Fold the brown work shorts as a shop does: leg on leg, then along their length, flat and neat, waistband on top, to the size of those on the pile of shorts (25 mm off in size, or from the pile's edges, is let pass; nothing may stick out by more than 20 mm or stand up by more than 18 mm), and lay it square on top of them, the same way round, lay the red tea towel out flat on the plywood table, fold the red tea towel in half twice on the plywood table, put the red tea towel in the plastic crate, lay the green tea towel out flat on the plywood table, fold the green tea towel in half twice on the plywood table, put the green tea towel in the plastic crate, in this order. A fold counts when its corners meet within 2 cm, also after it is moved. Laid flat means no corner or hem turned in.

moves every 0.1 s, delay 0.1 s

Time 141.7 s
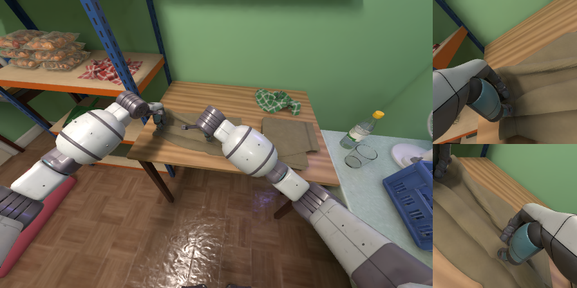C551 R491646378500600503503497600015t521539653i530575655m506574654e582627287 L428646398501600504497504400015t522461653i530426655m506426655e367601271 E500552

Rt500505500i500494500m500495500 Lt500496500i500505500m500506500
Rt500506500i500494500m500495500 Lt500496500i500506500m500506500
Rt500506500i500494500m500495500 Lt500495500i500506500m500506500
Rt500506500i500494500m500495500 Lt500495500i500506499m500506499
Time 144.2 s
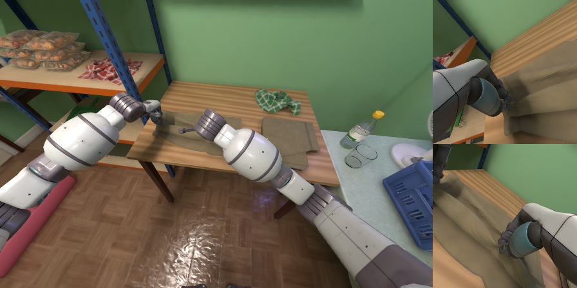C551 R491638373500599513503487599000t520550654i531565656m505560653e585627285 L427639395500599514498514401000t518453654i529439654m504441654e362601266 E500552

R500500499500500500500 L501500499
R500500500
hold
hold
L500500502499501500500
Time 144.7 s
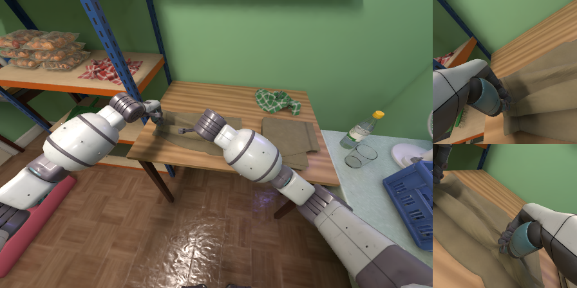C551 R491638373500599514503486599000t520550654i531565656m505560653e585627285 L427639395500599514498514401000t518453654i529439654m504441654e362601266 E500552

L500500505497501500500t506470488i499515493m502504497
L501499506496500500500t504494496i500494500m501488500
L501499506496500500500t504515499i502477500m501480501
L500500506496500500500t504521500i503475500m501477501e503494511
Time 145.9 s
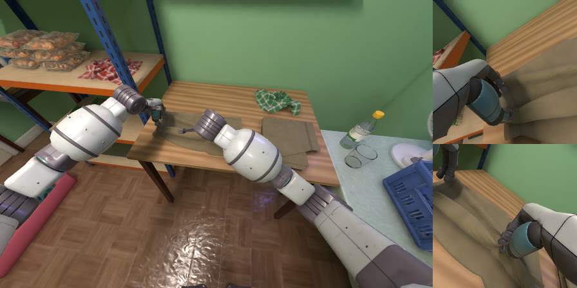C551 R491638373500599514503486599000t520550654i531565656m505560653e585627285 L428640398500600504497504400041t521472653i530411654m506412654e365599272 E500552

L500508500
L500507500
L500507500
L499505500
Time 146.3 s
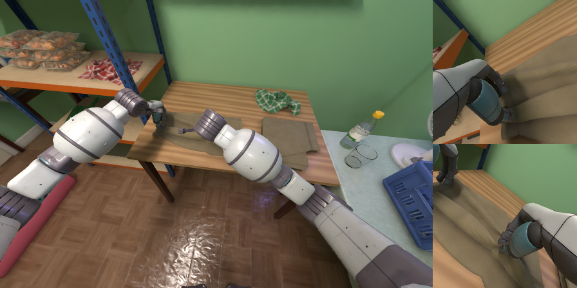C551 R491638373500599514503486599000t520550654i531565656m505560653e585627285 L428644398500600504497504400041t521472653i530411654m506412654e366600272 E500552

L500504500
L500503500
hold
hold
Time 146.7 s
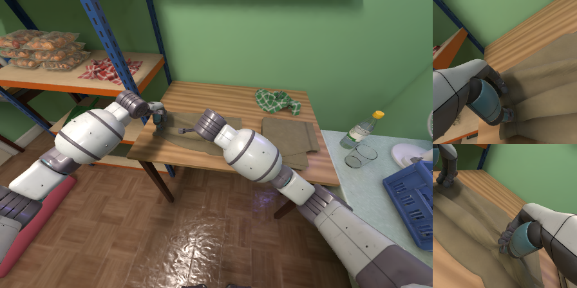C551 R491638373500599514503486599000t520550654i531565656m505560653e585627285 L428645398500600504497504400041t521472653i530411654m506412654e366601271 E500552

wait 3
L500501500
L500502500
L500503500
L500503500
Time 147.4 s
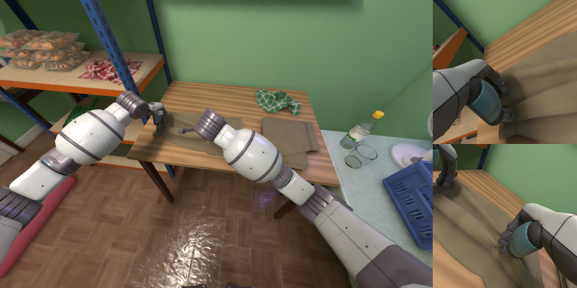C551 R491638373500599514503486599000t520550654i531565656m505560653e585627285 L428646398500600504497504400041t521472653i530411654m506412654e366601271 E500552

L500503500
hold
L500502500
L500503500
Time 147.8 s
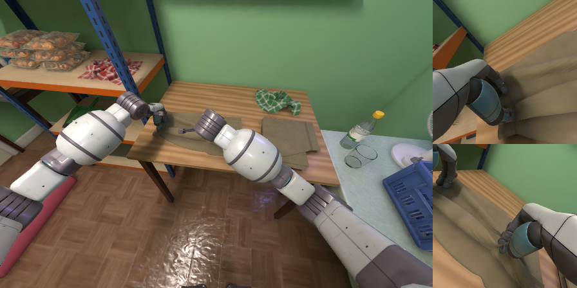C551 R491638373500599514503486599000t520550654i531565656m505560653e585627285 L428647398500600504497504400041t521472653i530411654m506412654e366601271 E500552

L500503500
L500499500
hold
hold
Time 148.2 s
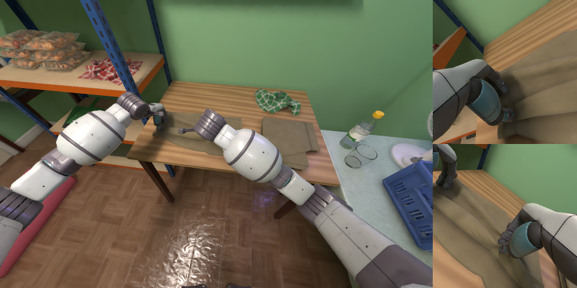C551 R491638373500599514503486599000t520550654i531565656m505560653e585627285 L428647398500600504497504400040t521472653i530411654m506411654e367601271 E500552

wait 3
Lt500497500i500502500m500503500
L500501499t500495500i500504500m500505500
Lt500495500m500505500
L500501498t500495500i500504500m500505500
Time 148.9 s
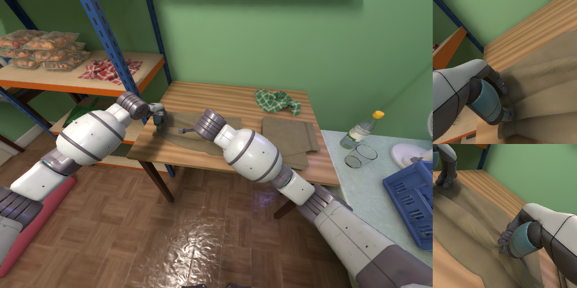C551 R491638373500599514503486599000t520550654i531565656m505560653e585627285 L428647398500600504497504400036t521470653i530413654m506414655e366601271 E500552

Lt500495500i500504500m500505500
L499501499t500495500m500505500
L500501499t500495500i500504501m500505500
L500501498t500495500m500506500
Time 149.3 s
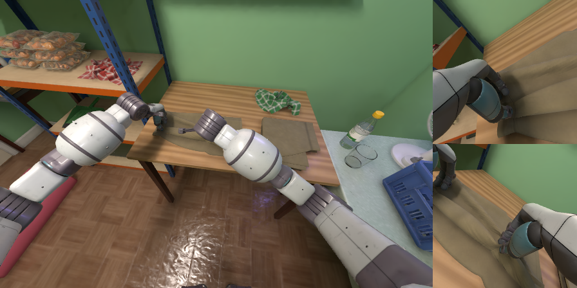C551 R491638373500599514503486599000t520550654i531565656m505560653e585627285 L428647397500600504497504400026t522465654i530418654m506420655e366601271 E500552

Lt500494500i500505500m500506500
L499501499t500494500i500507500m500506500
L500501499t500493499i500507499m500506499
L500501498t500493499i500507499m500506499
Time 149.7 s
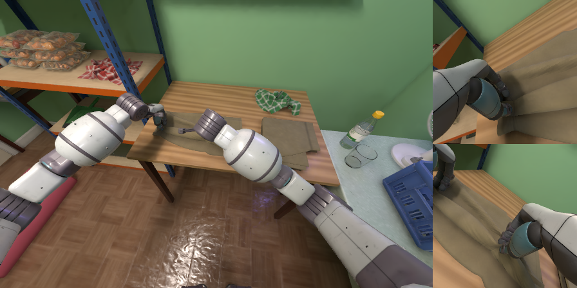C551 R491638373500599514503486599000t520550654i531565656m505560653e585627285 L428647397500600504497504400015t522460654i530423655m506427655e366601270 E500552

Lt499493500i500507500m500506500
Lt500495500i500505500m500505500
Lt500494500i500506500m500505500
Lt500492499i500507499m500507499
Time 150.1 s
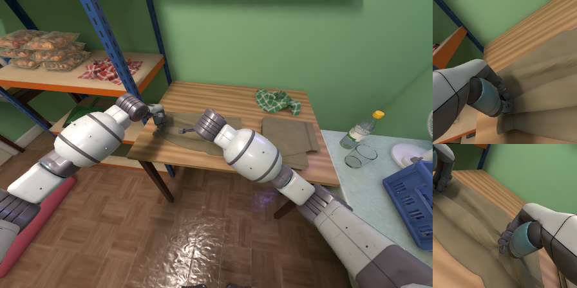C551 R491638373500599514503486599000t520550654i531566656m505560653e585627285 L428647396500600504497504400003t522455654i530431655m505433655e366601270 E500552

Lt499497499i500507499
Lt500490497i500507498m501504498
Lt502475491i499514494m501508495
Lt503462485i499522490m502512494
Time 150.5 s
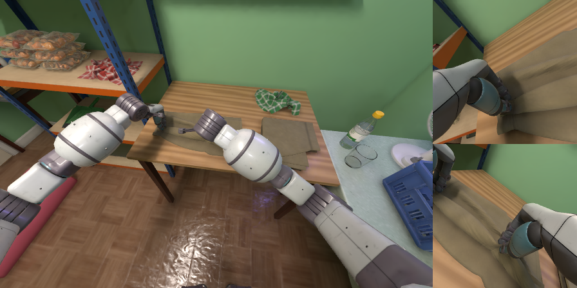C551 R491638373500599514503486599000t520550654i531565656m505560653e585627285 L428647396500600504497504400000t522455655i530434656m505436656e366601270 E500552

Lt504457481i498526488m501514493
Lm501513493
hold
Lt504459481
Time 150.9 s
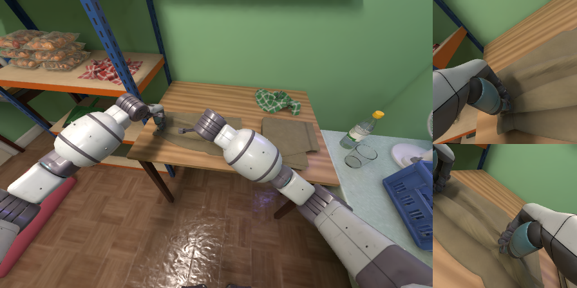C551 R491638373500599514503486599000t520550654i531565656m505560653e585627285 L428647396500600504497504400000t522452654i530433656m504440654e366601270 E500552

L500500499
L501497498501500500500
L501494497502500500500
L500492496503500500500
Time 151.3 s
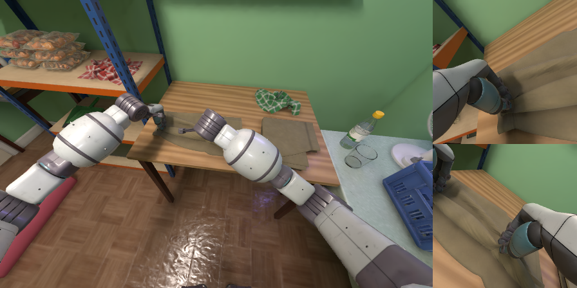C551 R491638373500599514503486599000t520550654i531565656m505560653e585627285 L428646396500600505497505400000t523452654i531433656m505440653e365601269 E500552

L500491496504500500500
L500490495504500500500
L500490496503500499500
L500490496503500499500
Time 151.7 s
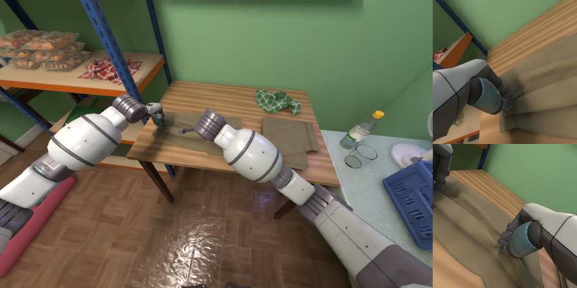C551 R491638373500599514503486599000t520550654i531565656m505560653e585627285 L428642394500599510497510401000t523452654i531433656m505440653e363601267 E500552

L500493497503500500500
L500495497
L500497499501500500500
hold
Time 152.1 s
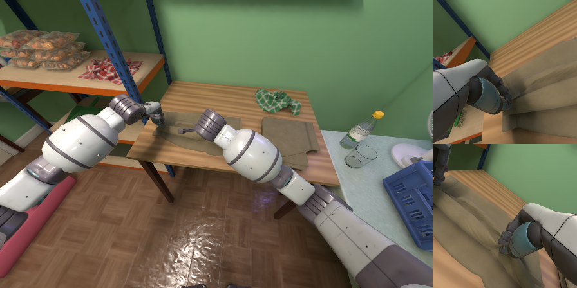C551 R491638373500599514503486599000t520550654i531565656m505560653e585627285 L428639393500599513497513401000t523452654i531433656m505440653e362601265 E500552

L500500500
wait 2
R500500499501500500500
R499500496502500500500 L499501499501500500500
R499501493504500500500 L497501498502500500500
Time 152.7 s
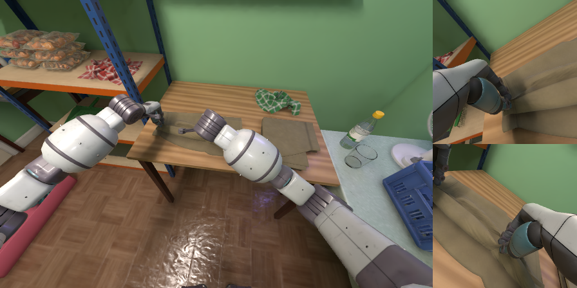C551 R491638372500599514503486599000t520550654i531565656m505560653e585627285 L428639393501599514497514401000t523452654i531433656m505440653e361600264 E500552

R498502491505500500500 L496501497503500500500
R498503490506500499500 L496501497503500500500
R498502490506500499500 L496502497503500500500
R498502490506500500500 L496502498503500500500
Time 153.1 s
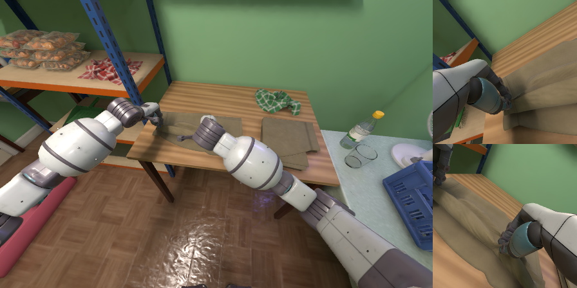C551 R491638369501598522503478598000t520550654i531565656m505560653e587629282 L426640392501598518497518402000t523452654i531433656m505440653e360601262 E500552

R497502490506500500500 L496502498503500500500
R498503490506500500500 L496502497503500500500
R498501490506500499500 L496502497503500500500
R498502490506500499500 L496501498503500500500
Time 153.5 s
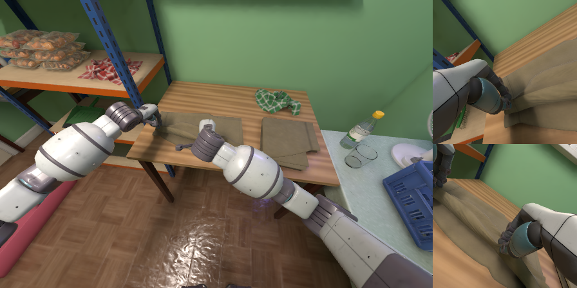C551 R490639366500595530503470595000t520549654i531565656m505560653e588631278 L425641391501598522497522402000t523452654i531433656m505440653e359601258 E500552

R498502491505500500500e505502494 L496502498503500500500
R499502493504500500500 L497502498
R500501495503500500500 L498501499502501500500
R499501496502500500500 L498500500
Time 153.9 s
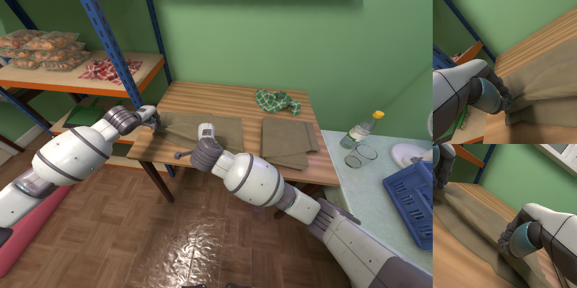C551 R489639362501593536503464593000t520549654i531565656m505560653e590632275 L424641391501597525497525403000t523452654i531433656m505440653e358601256 E500552

R500500499
hold
hold
hold
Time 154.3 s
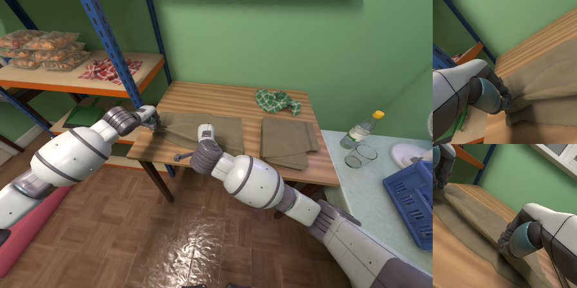C551 R489640362501593538503462593000t520549654i531565656m505560653e590633274 L423641390501597526497526403000t523452654i531433656m505440653e357601255 E500552

R500500499502500499500 L500500499502500500500
R500501498504500499500 L500500498504500500500
R499502497506500500500 L500501498507499500500
R499503496507500500500 L499501498509499500500
R499503496507500500500 L500502498510500500500
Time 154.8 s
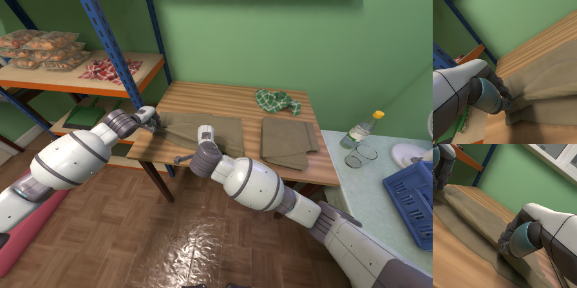C551 R489640362501591542503458591000t520549654i531565656m505560653e591633273 L423641390501595531497531405000t523452654i531433656m505440653e357603252 E500552

R499503496508500499500 L500501498510500500500e500509484
R499502497508500499500 L500501498510500500500
R499503496508500500500 L500502497510500500500
R499503497508500500500 L500502497510500499500
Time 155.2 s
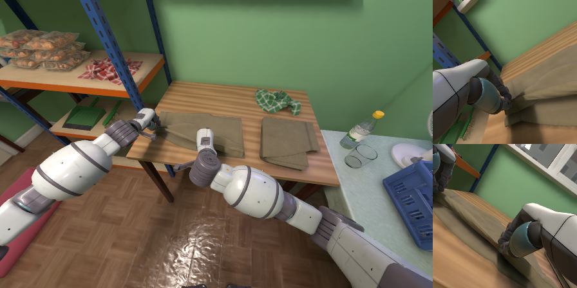C551 R488641361502586551502449586000t520549654i531565656m505560653e592635270 L423641390501590544497544410000t523451654i531432656m505440653e357607246 E500552

R499504496508500500500e504502493 L500502497510500500500
R499503497508500499500e504501495 L500501498511500500500
R500502497508500499500 L500502498511500500500
R499503496508500500500 L500502498510500499500
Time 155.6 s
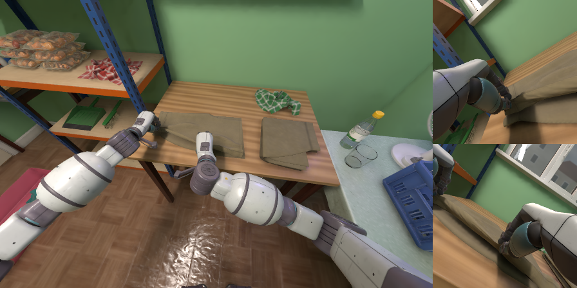C551 R488641360502580561502439579000t520549654i531565656m505560653e594636267 L423641389501583556498556417000t523451654i531432656m505440653e361613239 E500552

R498503496508500500500 L500502498510500500500
R498503496508500500500 L500501499510500500500
R499503497508500500500 L500503498510500500500i497528487
R499503497507500500500 L500502498510500499500e525525482
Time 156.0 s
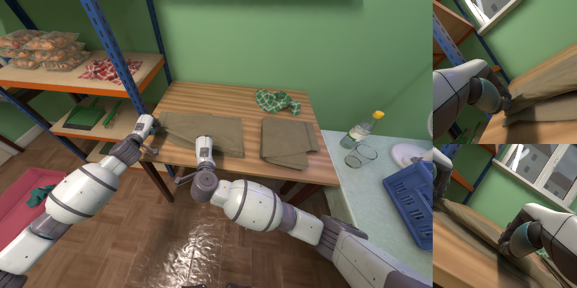C551 R487642359502572569502431572000t520549654i531565656m505559653e594637264 L423642389502575567498567426000t523451654i531432656m505440653e367622231 E500552

R499503497507500500500 L500503498509500500500
R499502498505500499500 L500501499507499500500
R500502498504500499500 L500502499505499500500
Re501498502
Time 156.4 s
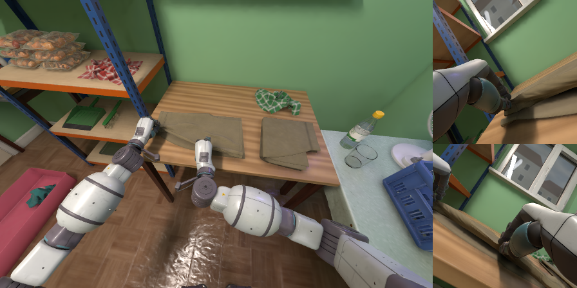C551 R487643358502566575502425566000t520549654i531565656m505559653e594638262 L423642388502566575498575434000t523451654i530432656m505440653e377631225 E500552

L500501500
R500499501
hold
hold
